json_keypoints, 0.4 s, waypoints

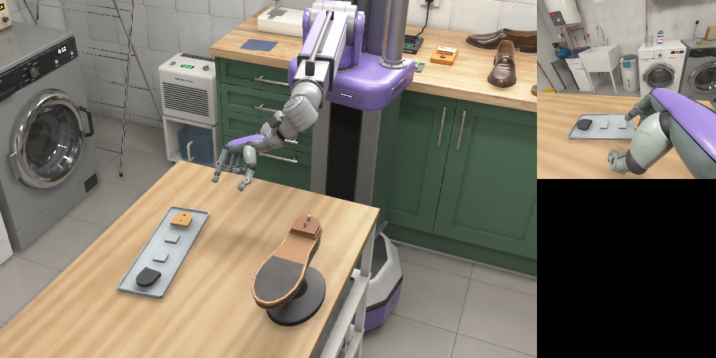R 751 104 1037, 70 7 -71, 9 -100 0, 31, tips 15 12 122, 15 80 123, 6 37 87, -9 31 78, -18 32 70. Base. Camera 1691 834 1844, -69 -45 -56, -55 84 -1
{"arm": {"points": [666.6, 96.6, 1122.1, 748.4, 130.1, 1036.9, 752.9, 78.9, 1036.7], "thumb": [15.2, 12.1, 122.0], "index": [15.4, 80.4, 123.1], "middle": [6.2, 36.6, 86.6], "ring": [-8.7, 31.2, 78.2], "little": [-18.1, 32.4, 69.9]}, "base": [0.0, 0.0, 0.000]}

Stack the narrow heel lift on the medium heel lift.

{"arm": {"points": [660.6, -43.4, 1032.0, 732.0, 2.5, 943.2, 745.6, -48.0, 943.4], "thumb": [15.2, 12.0, 121.7], "index": [15.4, 83.0, 123.2], "middle": [6.3, 36.1, 86.9], "ring": [-8.7, 31.4, 77.5], "little": [-17.1, 32.4, 69.9]}}
